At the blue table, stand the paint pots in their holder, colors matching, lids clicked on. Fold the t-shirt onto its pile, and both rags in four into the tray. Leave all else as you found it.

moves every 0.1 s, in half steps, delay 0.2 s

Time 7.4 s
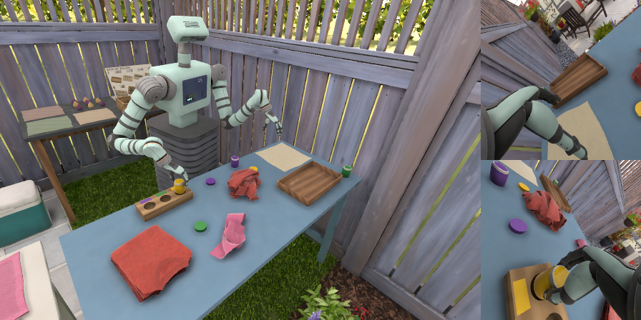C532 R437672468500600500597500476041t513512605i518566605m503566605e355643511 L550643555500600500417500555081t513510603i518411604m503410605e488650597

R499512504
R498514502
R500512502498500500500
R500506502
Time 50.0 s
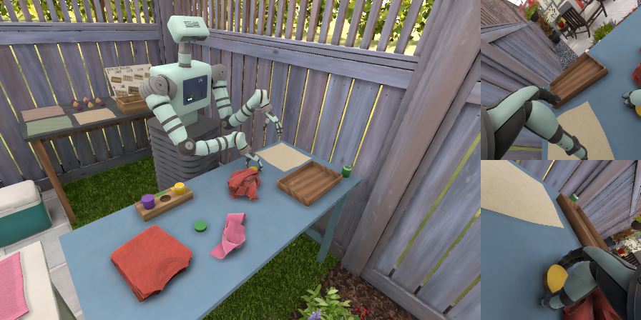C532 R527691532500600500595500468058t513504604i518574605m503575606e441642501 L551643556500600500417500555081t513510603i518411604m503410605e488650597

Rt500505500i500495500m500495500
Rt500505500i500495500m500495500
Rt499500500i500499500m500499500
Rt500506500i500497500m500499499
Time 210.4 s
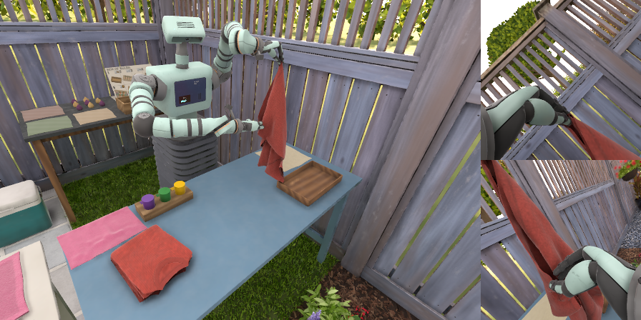C532 R524608501538525589592500461008t513529604i517549605m504550605e414596458 L542542506555576535436565459000t513465606i518457606m504460606e490522556

Rt500504500i500494500m500495500
Rt500504500i500494499m500495500
Rt500504500i500494498m500495500
Rt500505500i500495498m500495500
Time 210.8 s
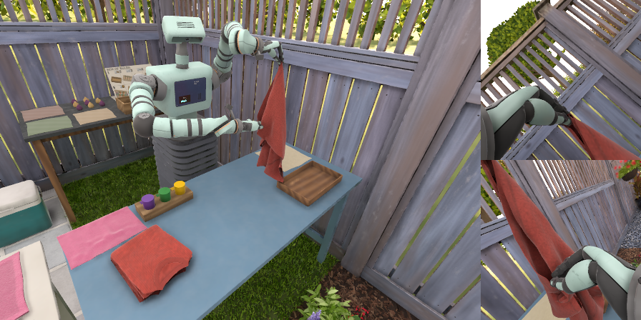C532 R524608501538525589592500461000t513533604i518544606m504544605e414596458 L542542506555576535436565459000t513465606i518457606m504460606e490522556

Rt500506500m500496500
Rt500507499
Rt501512496i499495498m500496498
Rt503523491i498487494m501492495
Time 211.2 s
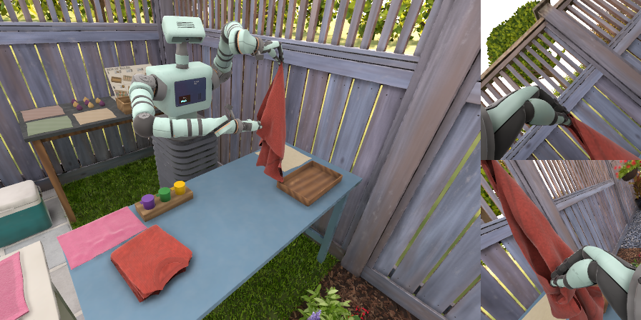C532 R524608501538525589592500461000t512534606i518542605m504540606e414596458 L542542506555576535436565459000t513465606i518457606m504460606e490522556

Rt504531485i497481490m501489493
hold
hold
Ri497482491
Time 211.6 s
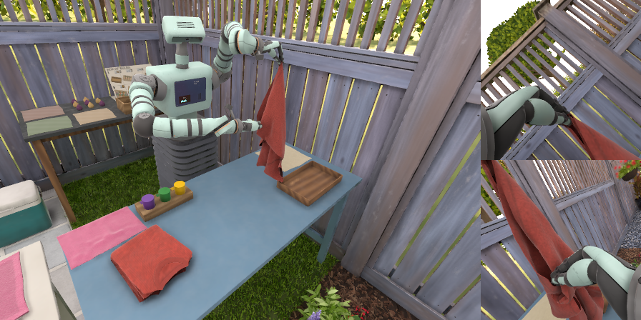C532 R524608501538525589592500461000t512539605i519541605m505539605e414596458 L542542506555576535436565459000t513465606i518457606m504460606e490522556

hold
hold
hold
hold
R496494499498502500500
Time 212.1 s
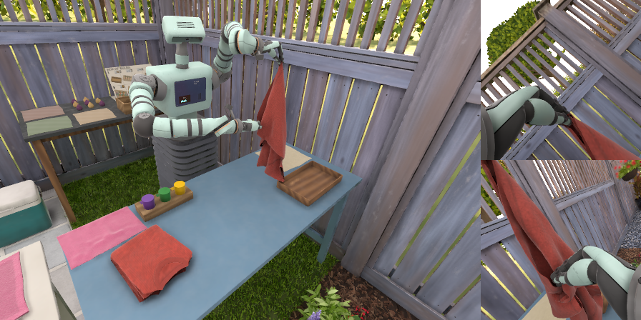C532 R524608501538525589592500461000t511540604i518540605m503539605e414596458 L542542506555576535436565459000t513465606i518457606m504460606e490522555

R489490496494508503500
R482484489491514506500
R477478484487518508500
R472476480487520508500
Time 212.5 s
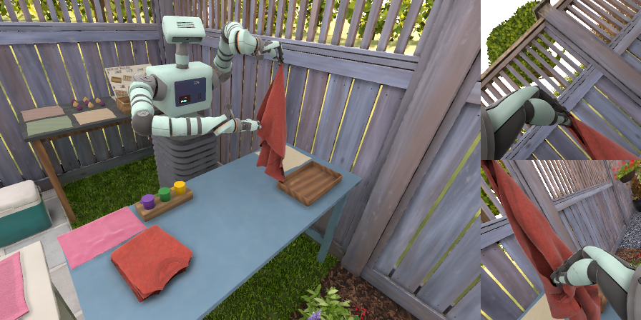C532 R524607500540527588591500459000t511540604i518540605m503539605e413592457 L542542506555576535436565459000t513465606i518457606m504460606e490522556

R470476479487522508500
R472476478486522511500
R476478478486522511500t502497500i500502500m500503500
R481482485489516508500t501496500i501502501
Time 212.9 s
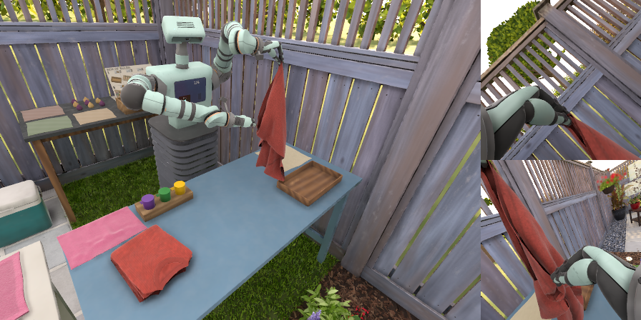C532 R518603495551537578584501445000t511540604i518540605m503539605e410563457 L542542506555576535436565459000t513465606i518457606m504460606e490522556

R488488492493510505500m499503501
R493496497t500501499
R498498500t500502499i500497499m499500500
hold
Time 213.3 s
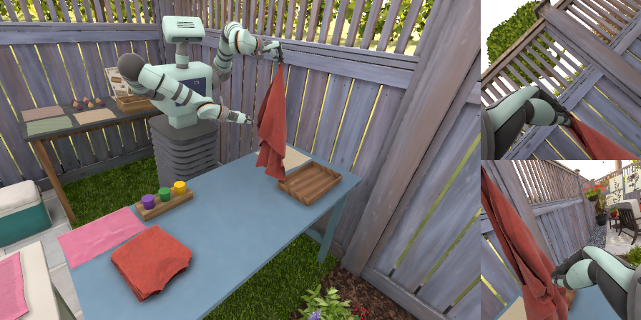C532 R514600491558545568576501435000t512536604i519543606m503541605e410544464 L542542506555576535436565459000t513465606i518457606m504460606e490522555

Rm500500499
Rt500503499m501500500
Rm501499500
R499498506t500504499
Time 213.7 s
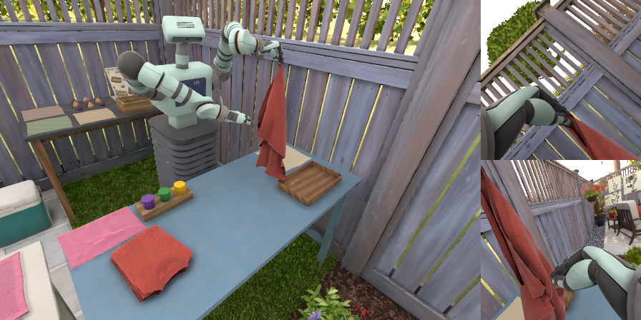C532 R514600490558546568576501435000t512536604i519542606m502541605e410543464 L542542506555576535436565459000t513465606i518457606m504460606e490522555

hold
Rt500503499m500499499
R501498504
Rt500502499
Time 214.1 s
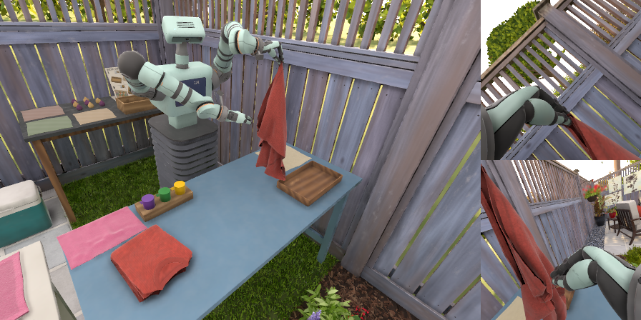C532 R514600491558546568576501435000t512537604i519542606m503542606e410543464 L542542506555576535436565459000t513465606i518457606m504460606e490522555

Rt500503499
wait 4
Ri499498499
hold
Rt501503499
hold
Ri499497499
hold
hold
Ri500497499
hold
hold
Rt500503499
hold
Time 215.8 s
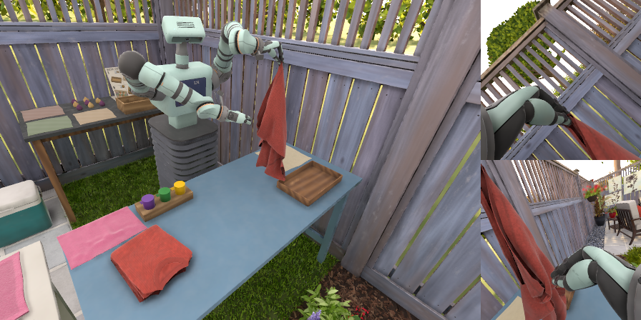C532 R514601491558546568576501435000t511537604i519542605m503541605e410543464 L542542506555576535436565459000t513465606i518457606m504460606e490522555

hold
hold
Ri499498500
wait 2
Rt500501500i500499500
Rt500501499
Rt500501499
hold
Rt500502499
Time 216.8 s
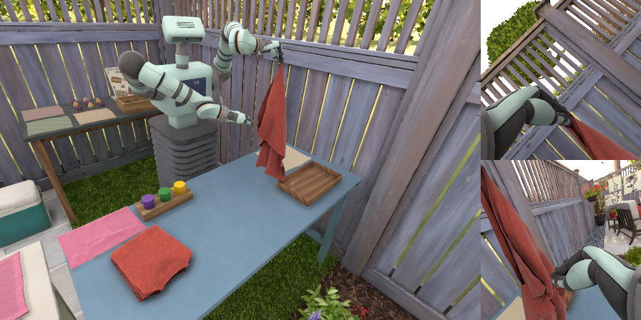C532 R514601491558546568576501435000t511536604i519542606m503541605e410543464 L542542506555576535436565459000t513465606i518457606m504460606e490522555

Rt500503499i499498499
hold
Ri500498499
R501496506500500498500t500499500i501501500m500502500
R503494508504500497500t500492501i500508501m500508501
R508492509507500495500t500486500i500513501m500510500
R512490510509498490500i500513501m500511500
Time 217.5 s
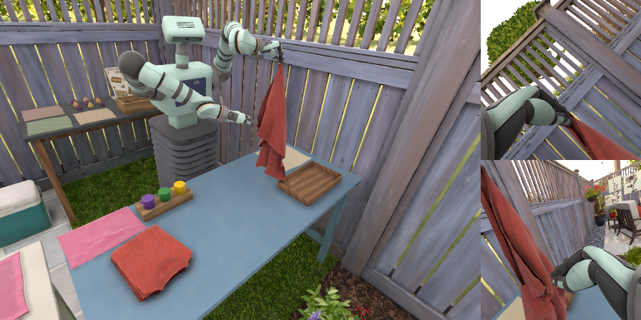C532 R514600491558545568576500435000t511536604i519542605m503542605e410543464 L542542506555576535436565459000t513465606i518457606m504460606e490522555

R514490512511496490500i499508500m500508500
R516488513512498490500t501496500
R514490514512498490500i499501499
R512490512510498488500t501500501i499500499m501501500
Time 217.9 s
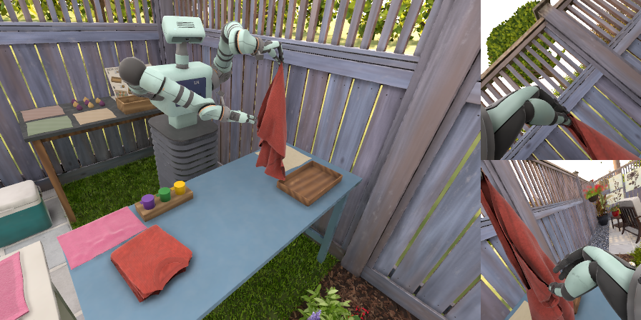C532 R517599493559538571577500436018t511524604i519555606m503553605e410549462 L542542506555576535436565459000t513465606i518457606m504460606e490522555

R510490511509498490500
R508492509507498495500
hold
hold
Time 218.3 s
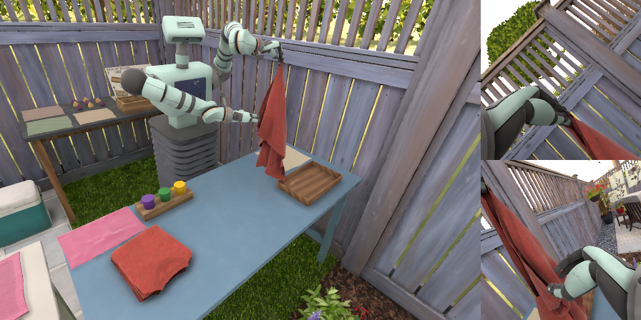C532 R520597495560527575578500437020t512522604i518556605m504556606e411556459 L542542506555576535436565459000t513465606i518457606m504460606e490522556

hold
R501498508
R502498512
R503498518
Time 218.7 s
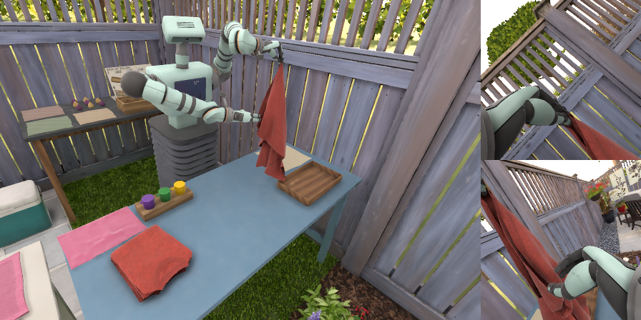C532 R520597495560525576578500438020t512523605i518556605m504556606e411558459 L542542506555576535436565459000t513465606i518457606m504460606e490522556

R506498521
R506498525
R507498527
R509496527
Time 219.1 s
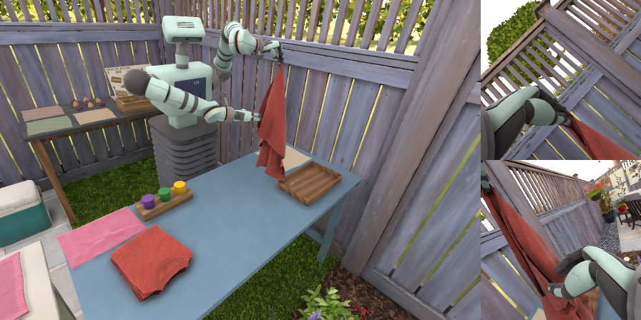C532 R521597498560525576578500438020t512523605i518556605m504556606e414556460 L542542506555576535436565459000t513465606i518457606m504460606e490522555

R509496527
R507496527
R506498525
R506504523
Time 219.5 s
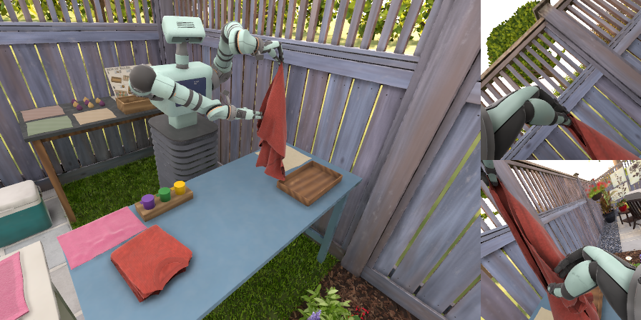C532 R523597504560525576578500438020t512523605i518556605m504556606e418553462 L542542506555576535436565459000t513465606i518457606m504460606e490522555

R505508519
R502514510
R500518500
R497520496
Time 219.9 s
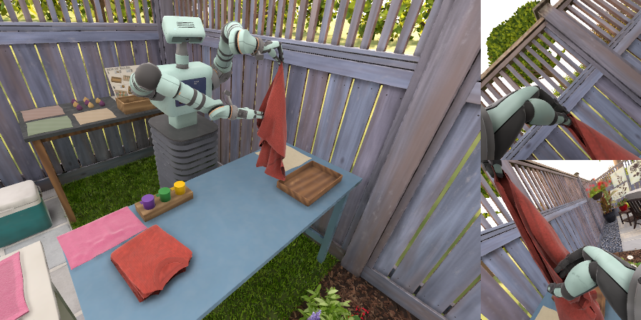C532 R525599508560525576578500438020t512523605i518556605m504556606e422552465 L542542506555576535436565459000t513465606i518457606m504460606e490522555

R497522496
R498520498
R498518498
R498512500
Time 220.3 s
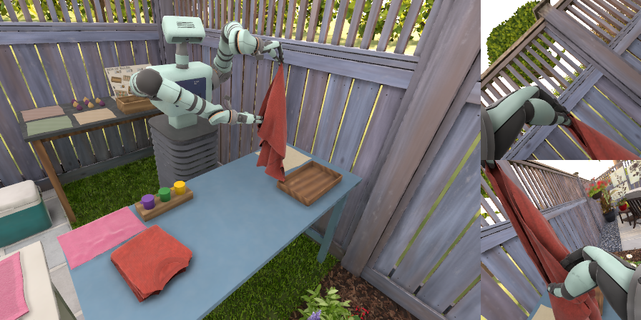C532 R525604506560525576578500438020t512523605i518556605m504556606e422557463 L542542506555576535436565459000t513465606i518457606m504460606e490522555

R498508502
hold
hold
hold
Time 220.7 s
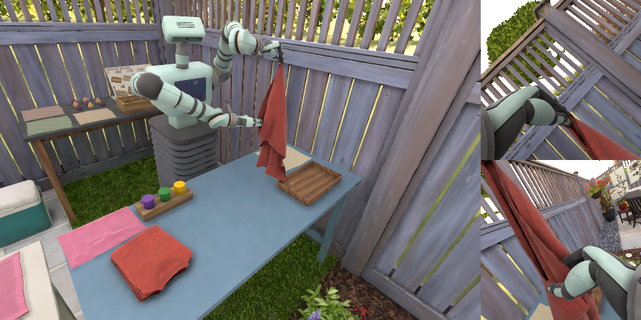C532 R524607506560525576578500438020t512523605i518556605m504556606e422560462 L542542506555576535436565459000t513465606i518457606m504460606e490522556

hold
hold
R498496500
hold
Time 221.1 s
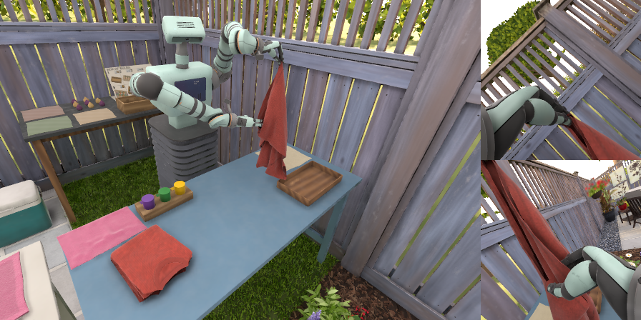C532 R524607506560525576578500438020t512523605i518556605m504556606e423560463 L542542506555576535436565459000t513465606i518457606m504460606e490522556

hold
hold
hold
hold
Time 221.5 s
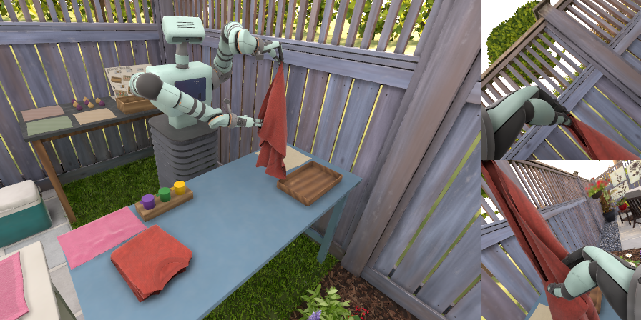C532 R524607505560525576578500438020t512523605i518556605m504556606e422560462 L542542506555576535436565459000t513465606i518457606m504460606e490522555

hold
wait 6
R503498506
R503500508
R503500508
